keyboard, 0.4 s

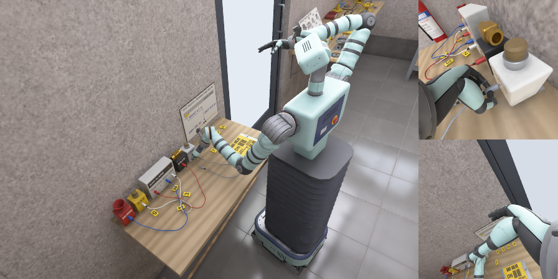R 216 595 1261, -84 23 -48, -46 16 87, 81, tips 13 -10 103, 18 89 104, 3 90 105. L -218 1150 1110, -25 90 36, 57 -16 81, 1, tips 15 -29 90, 15 -47 91, 5 -38 54. Base. Camera 1186, -8 67 73, 99 11 0

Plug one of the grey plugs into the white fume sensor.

R> d1 s1 L> a5 r2 w6 x1
